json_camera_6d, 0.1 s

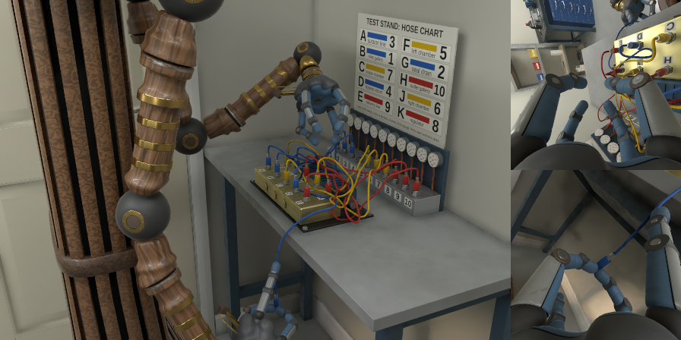R 56 355 1373, 41 -38 83, 91 14 -39, 0, tips 0 -9 162, 126 0 173, 0 9 162, -125 0 173. L 184 -97 1382, 12 83 -55, -74 44 51, 52, tips 0 36 179, 36 0 179, 0 -36 179, -36 0 179. Camera 1485, -3 -93 -38
{"right": {"position": [0.056, 0.355, 1.373], "rotation": [-0.034, -0.915, -0.403, 0.911, 0.137, -0.388], "gripper": 0.000, "thumb": [0.000, -0.009, 0.162], "index": [0.126, 0.000, 0.173], "middle": [0.000, 0.009, 0.162], "ring": [-0.125, 0.000, 0.173]}, "left": {"position": [0.184, -0.097, 1.382], "rotation": [-0.663, -0.348, -0.663, -0.739, 0.444, 0.506], "gripper": 0.052, "thumb": [0.000, 0.036, 0.179], "index": [0.036, 0.000, 0.179], "middle": [0.000, -0.036, 0.179], "ring": [-0.036, 0.000, 0.179]}}

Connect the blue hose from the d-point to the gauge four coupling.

{"right": {"position": [0.050, 0.354, 1.359], "rotation": [-0.035, -0.914, -0.404, 0.911, 0.137, -0.389], "gripper": 0.000, "thumb": [0.000, -0.001, 0.156], "index": [0.129, 0.000, 0.171], "middle": [0.000, -0.002, 0.152], "ring": [-0.122, 0.000, 0.175]}, "left": {"position": [0.184, -0.097, 1.381], "rotation": [-0.663, -0.348, -0.663, -0.739, 0.444, 0.506], "gripper": 0.052, "thumb": [0.000, 0.036, 0.179], "index": [0.037, 0.000, 0.179], "middle": [0.000, -0.036, 0.178], "ring": [-0.036, 0.000, 0.179]}}
